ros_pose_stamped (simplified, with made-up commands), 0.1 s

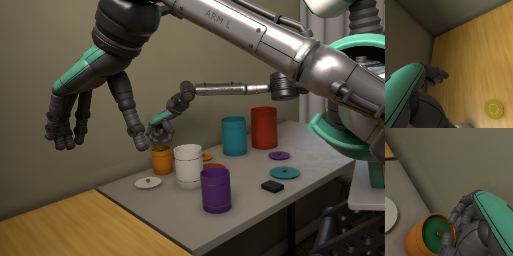R 716 -159 106, 6 0 -100, 99 11 6, 6, tips 17 32 106, 18 62 108, 7 43 70, -10 41 60, -22 40 55. L 356 496 346, -1 -1 -100, -100 -1 1, 96, tips 15 12 123, 21 -106 124, 4 -106 125, -13 -107 122, -28 -104 102. Base. Camera 24 850 477, 47 -85 -26, -88 -46 -8
right_pose: {position: {x: 0.7163, y: -0.1591, z: 0.1057}, orientation: {x: 0.666, y: 0.745, z: 0.020, w: 0.025}}
right_gripper: {position: 0.0059}
right_thumb: {thumb_x: 0.0174, thumb_y: 0.0317, thumb_z: 0.1063}
right_index: {index_x: 0.0178, index_y: 0.0622, index_z: 0.1078}
right_middle: {middle_x: 0.0066, middle_y: 0.0430, middle_z: 0.0701}
right_ring: {ring_x: -0.0099, ring_y: 0.0408, ring_z: 0.0603}
right_little: {little_x: -0.0219, little_y: 0.0401, little_z: 0.0547}
left_pose: {position: {x: 0.3557, y: 0.4961, z: 0.3460}, orientation: {x: 0.709, y: -0.705, z: -0.002, w: 0.006}}
left_gripper: {position: 0.0960}
left_thumb: {thumb_x: 0.0150, thumb_y: 0.0120, thumb_z: 0.1231}
left_index: {index_x: 0.0211, index_y: -0.1057, index_z: 0.1242}
left_middle: {middle_x: 0.0040, middle_y: -0.1062, middle_z: 0.1253}
left_ring: {ring_x: -0.0125, ring_y: -0.1069, ring_z: 0.1215}
left_little: {little_x: -0.0281, little_y: -0.1044, little_z: 0.1022}
base: {forward: 0.0000, left: 0.0000, turn_left: 0.000}

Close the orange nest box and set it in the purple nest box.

right_pose: {position: {x: 0.7164, y: -0.1589, z: 0.1063}, orientation: {x: 0.666, y: 0.745, z: 0.020, w: 0.025}}
right_gripper: {position: 0.0070}
right_thumb: {thumb_x: 0.0174, thumb_y: 0.0311, thumb_z: 0.1064}
right_index: {index_x: 0.0180, index_y: 0.0636, index_z: 0.1078}
right_middle: {middle_x: 0.0066, middle_y: 0.0436, middle_z: 0.0729}
right_ring: {ring_x: -0.0099, ring_y: 0.0415, ring_z: 0.0637}
right_little: {little_x: -0.0208, little_y: 0.0389, little_z: 0.0588}
left_pose: {position: {x: 0.3557, y: 0.4962, z: 0.3461}, orientation: {x: 0.709, y: -0.705, z: -0.002, w: 0.006}}
base: {forward: 0.0000, left: -0.0001, turn_left: 0.000}
